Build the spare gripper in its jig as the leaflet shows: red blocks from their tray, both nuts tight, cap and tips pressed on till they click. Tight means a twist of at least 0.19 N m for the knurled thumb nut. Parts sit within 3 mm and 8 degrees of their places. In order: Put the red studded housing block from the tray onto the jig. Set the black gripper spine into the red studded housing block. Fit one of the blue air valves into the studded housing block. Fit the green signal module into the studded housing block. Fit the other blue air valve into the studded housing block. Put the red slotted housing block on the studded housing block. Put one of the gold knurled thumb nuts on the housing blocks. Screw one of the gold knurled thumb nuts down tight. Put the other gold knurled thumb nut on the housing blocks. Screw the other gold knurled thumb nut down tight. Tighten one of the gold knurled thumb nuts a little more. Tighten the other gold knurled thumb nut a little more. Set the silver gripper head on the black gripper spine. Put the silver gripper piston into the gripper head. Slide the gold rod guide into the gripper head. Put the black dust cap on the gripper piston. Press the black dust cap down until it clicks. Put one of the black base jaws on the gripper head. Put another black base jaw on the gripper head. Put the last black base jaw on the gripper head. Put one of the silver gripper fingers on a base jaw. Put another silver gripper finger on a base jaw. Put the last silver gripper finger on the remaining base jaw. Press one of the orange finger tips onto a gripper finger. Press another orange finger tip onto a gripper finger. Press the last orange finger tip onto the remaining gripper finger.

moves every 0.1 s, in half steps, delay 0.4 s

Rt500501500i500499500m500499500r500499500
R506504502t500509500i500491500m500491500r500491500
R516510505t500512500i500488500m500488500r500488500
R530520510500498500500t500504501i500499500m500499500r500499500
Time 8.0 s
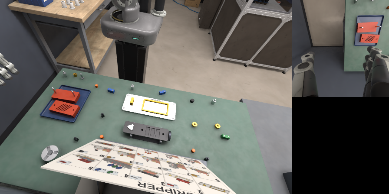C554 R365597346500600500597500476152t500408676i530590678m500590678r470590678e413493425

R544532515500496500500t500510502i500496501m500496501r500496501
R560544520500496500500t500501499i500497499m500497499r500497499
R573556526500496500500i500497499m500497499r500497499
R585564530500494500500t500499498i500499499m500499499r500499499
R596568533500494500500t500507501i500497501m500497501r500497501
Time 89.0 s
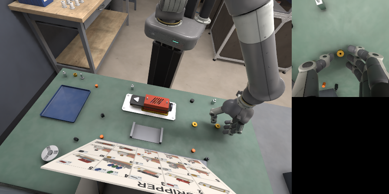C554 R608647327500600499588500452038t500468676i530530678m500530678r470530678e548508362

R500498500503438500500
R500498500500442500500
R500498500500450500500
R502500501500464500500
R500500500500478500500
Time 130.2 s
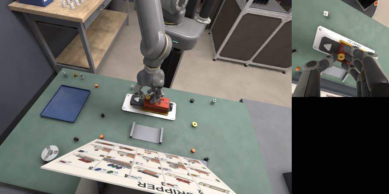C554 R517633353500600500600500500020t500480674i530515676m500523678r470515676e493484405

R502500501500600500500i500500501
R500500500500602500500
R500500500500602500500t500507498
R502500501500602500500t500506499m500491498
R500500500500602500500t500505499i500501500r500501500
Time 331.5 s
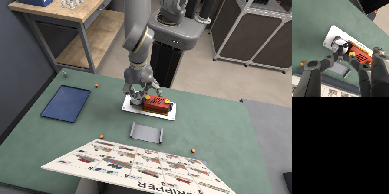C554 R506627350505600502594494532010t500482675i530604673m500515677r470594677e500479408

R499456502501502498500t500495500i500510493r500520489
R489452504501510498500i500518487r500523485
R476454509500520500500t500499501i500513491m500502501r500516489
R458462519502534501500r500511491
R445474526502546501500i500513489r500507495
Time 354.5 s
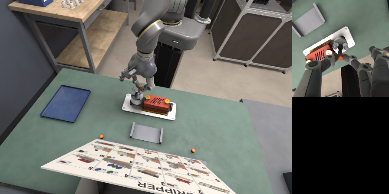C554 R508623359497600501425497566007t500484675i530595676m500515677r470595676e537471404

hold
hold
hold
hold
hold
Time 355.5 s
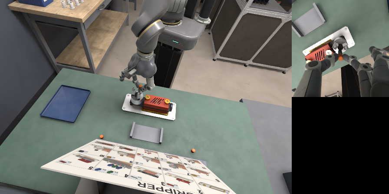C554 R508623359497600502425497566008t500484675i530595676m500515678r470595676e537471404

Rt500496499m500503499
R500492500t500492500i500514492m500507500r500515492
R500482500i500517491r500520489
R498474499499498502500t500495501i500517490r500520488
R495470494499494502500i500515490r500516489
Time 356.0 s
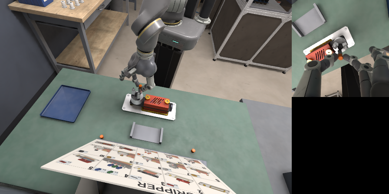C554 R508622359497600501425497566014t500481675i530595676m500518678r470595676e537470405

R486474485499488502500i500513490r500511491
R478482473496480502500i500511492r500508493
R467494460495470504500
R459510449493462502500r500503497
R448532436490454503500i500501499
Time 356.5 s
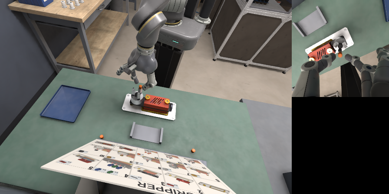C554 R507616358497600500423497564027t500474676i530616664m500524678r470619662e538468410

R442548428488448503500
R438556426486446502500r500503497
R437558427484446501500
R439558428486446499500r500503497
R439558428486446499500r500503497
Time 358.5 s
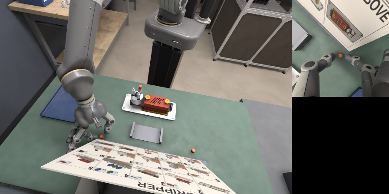C554 R467646309515596475415499448028t500473676i530625657m500525678r470622660e483506387

hold
hold
R501500498
hold
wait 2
R500506500501500498500
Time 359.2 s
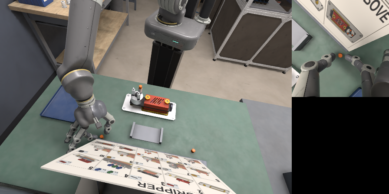C554 R467646309514596474415499448028t500473676i530625657m500525678r470624657e483506387

R500514500
R500522500
R499524502
R499520502
R500514500
hold
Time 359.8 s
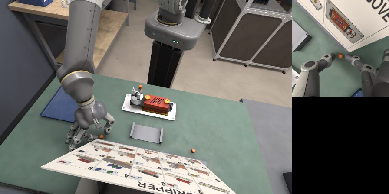C554 R467649309515596475415500448028t500473676i530625657m500525678r470624657e482509386

hold
hold
Rt500505500m500495500
hold
Rm500495500
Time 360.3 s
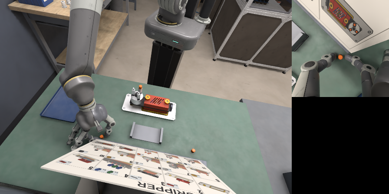C554 R467652309515596475415500448028t500474676i530625657m500525678r470624657e481511385

Rt500505500m500495500
Rt500505500m500495500
R500504500500500500500m500495500
Rt500505500m500495500
Rt500503499i500499501m500494498
Rt500512495i500494505m500481491r500495505
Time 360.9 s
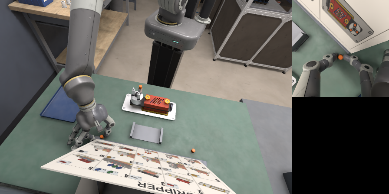C554 R467652309515596475415500448015t500479676i530625657m500517678r470624657e481511385

R498504499t500521490i500493506m500469483r500493506
R499498502t500523489i500493506m500466481r500493506
R499490504t500523489i500492506r500492506
R500478513500498500500i500492506r500492506
R502468527500494500500i500492506m500466481r500492506
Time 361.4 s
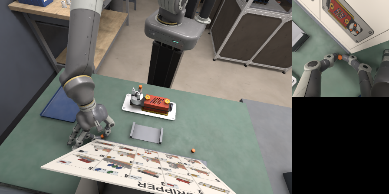C554 R467652309516596475415501448009t500482675i530620660m500514677r470621660e481511385

R506458542500488500500i500492505r500492505
R509448557500484500500i500492505r500492505
R516442572500480500500i500493504r500493504
R524436584500476500500i500493504r500492504
R535434592500472500500e514434581
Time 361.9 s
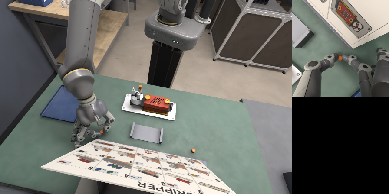C554 R468645314516596476417500444008t500483675i530610669m500514677r470610669e482504390

R547436591500470500500i500495502r500494503
R559438585500470500500r500494503
R568438576501472498500i500497501
R570446566501474498500i500496501
R567458554501476498500
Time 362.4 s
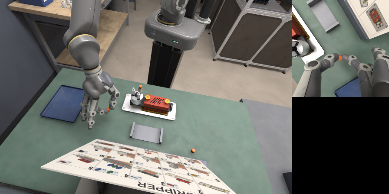C554 R477627339520596479434497425007t500483675i530599675m500514677r470598675e486486410

R557472541501480498500
R547480528501486498500
R532490517501490498500
R518498509
R508502503501498498500
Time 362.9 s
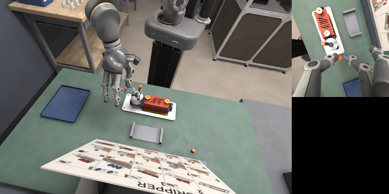C554 R495615355524596483452496412007t500483675i530594676m500514677r470595676e500473424

R502502501501498498500
hold
R500500500
hold
hold
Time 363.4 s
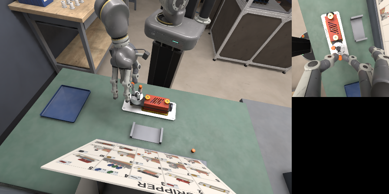C554 R499614356525596485456497410007t500483675i530594676m500514677r470595677e503471425

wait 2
R501502498
R504506498498500499500
R506508499
R506508499497502500500
R504508498
R503510500
R500510500
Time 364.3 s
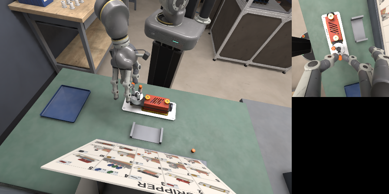C554 R499615356525595484456497410007t500483675i530594676m500514677r470595677e502472425

R500510500
R500510500
R500510500
R500510500
R500510500
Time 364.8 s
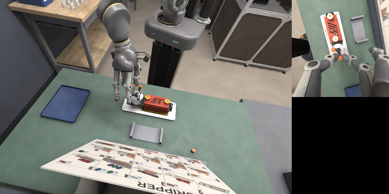C554 R500618356525595483455496411007t500483675i530594676m500514677r470595677e500473424

R500510500
R500510500
R500508500
hold
R500500500
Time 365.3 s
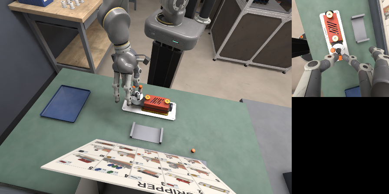C554 R500621356525595483455496411007t500483675i530594676m500514677r470595677e498474422

hold
hold
hold
hold
hold
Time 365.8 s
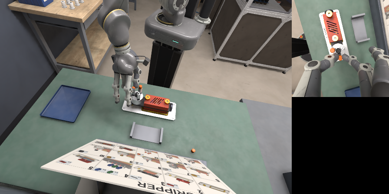C554 R500621356525595483455496411007t500483674i530594676m500514677r470595677e498474422

R502506501
R502510501
R500512500
R500516500
hold
Rt500520491
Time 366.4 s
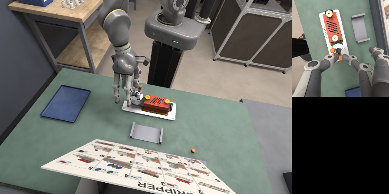C554 R500621356525595483455496411007t500484674i530594676m500514677r470595677e498474422

hold
hold
R500504500t500516494m500474488
R502498501t500505498m500491497
R502498501t500499500m500501500
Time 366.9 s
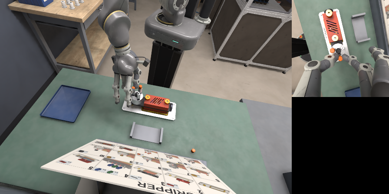C554 R500622356525595483455496411007t500484674i530594676m500514676r470595677e497475422

Rt500498499m500502500
Rt500497499m500502499
R500500500t500497500m500503500
R500492500t500493501i500513493m500507501r500515492
R500482500i500517491m500507501r500522487
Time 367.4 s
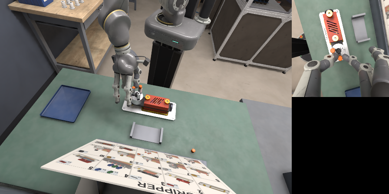C554 R500622356525595483455496411011t500481675i530594676m500516677r470595677e498475422

R504470498500498500500i500522488r500522486
R511466496500494500500i500515491r500515489
R523466490502488501500i500512491r500510492
R539472485503482502500i500507494
R557480475504472505500i500508493r500504497
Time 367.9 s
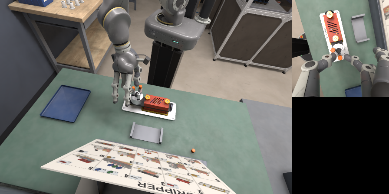C554 R501617356525595483456496410026t500474675i530614665m500523678r470616664e501473424

R571492469502464507500i500505496r500502498
R587508458501456508500i500503497r500501499
R597522448503450510500
R602530442503446510500r500504497
R601534436500444510500
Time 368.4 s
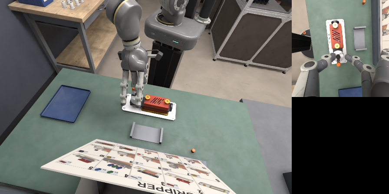C554 R513612351524597490476496403027t500474675i530623658m500524678r470625657e508470421

R598534431497444510500r500503497
R595534424496444512500
R589534419494446511500
R584532416494446511500
R576532412493446510500
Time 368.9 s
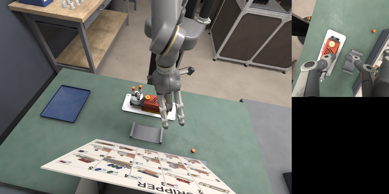C554 R539620334516599503527498404027t500474675i530624657m500524678r470625657e512479397

R569536412491448508500
R560540420492454507500
R549544432492462507500
R534546445492470504500
R523546460493478502500
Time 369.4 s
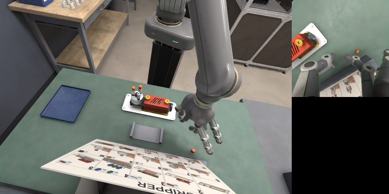C554 R562629311505600504572499430027t500474675i530624657m500524678r470625656e523495373

R512540474496488502500
R505534486497494500500
R501526496
R497518500e492512494
R497508500
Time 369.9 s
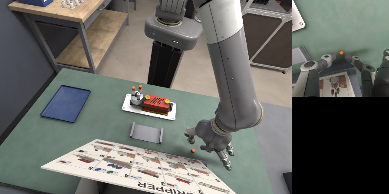C554 R571642297500600501587501451027t500474675i530624657m500524678r470625656e532510362

hold
R500500500
hold
hold
hold
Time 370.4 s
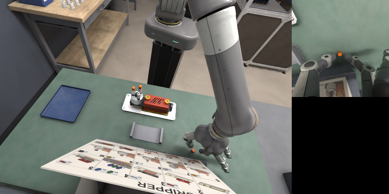C554 R571646296500600500588500452027t500474675i530624657m500524678r470625656e531513360

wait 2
R498500499500490500500
R498502499500482500500
R496508499500474500500
R497512498499468502500
R498518499499474502500
R500522500500486500500
R500522500
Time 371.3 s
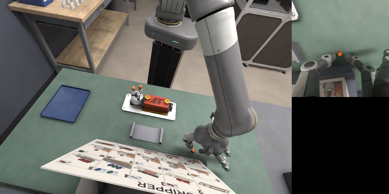C554 R570647296500600500594500467027t500474675i530624657m500524678r470625656e530514359

R498514499
R500506500498500499500
hold
hold
hold
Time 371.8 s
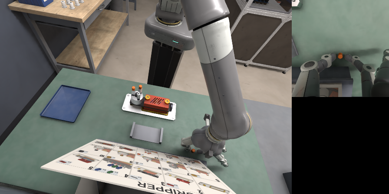C554 R570652296500600500597500476027t500474675i530624657m500524678r470625656e530517358

Rt500503501m500497501
Rt500504501m500496501
Rm500496500
Rt500505500m500494500
Rt500506500m500494500
Rt500506500m500495500
Rt500505500m500494500
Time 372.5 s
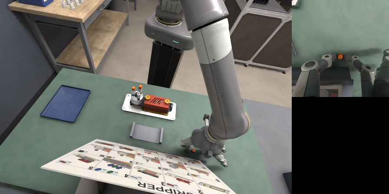C554 R570652296500600500597500476021t500477676i530624657m500521678r470625656e530517358

Rt500504498m500492497r500499501
Rt500513494i500494505m500478490r500494505
Rt500521489i500493506m500467481r500493506
Rt500523488i500492506m500464479r500493506
R499492502t500523489i500492506m500464480r500492506
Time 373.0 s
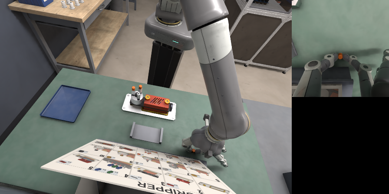C554 R570652296500600500597500476012t500481677i530624657m500516679r470625656e530517358

R496482502i500492506r500492506
R490470507500498500500i500492505r500492506
R480462517500496500500i500492505r500492505
R464456531500496500500i500492505r500492505
R451450541500494500500i500492505r500492505
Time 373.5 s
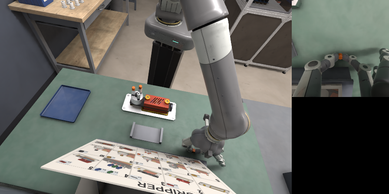C554 R570650296500600500597500476008t500483675i530614666m500515678r470614665e529516358

R436448552501492498500i500492505r500492505
R422452564501490498500i500492504
R412456574501488498500
R408458578503488500500
R405458579503488500500i500497501
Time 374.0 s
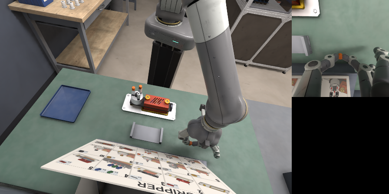C554 R559638305501600499598499481008t500483675i530602673m500515678r470603673e521502368

R406460577501488498500e446452584
R405460579501488498500
R405460579503488500500
R413462572503488500500
R420466565501490498500
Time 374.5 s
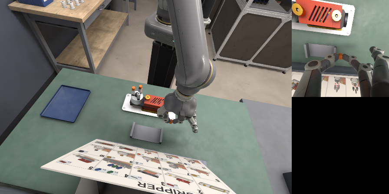C554 R537627324502600499600498492008t500483675i530595676m500515678r470599675e506486390

R432472556501492498500
R446476544503492500500
R463484529
R477490517503498500500
R488496509
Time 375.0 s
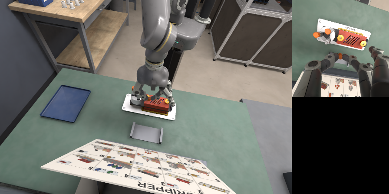C554 R513617344503600498600497502008t500483675i530594676m500515678r470599675e501476414

hold
R500500500
hold
hold
hold
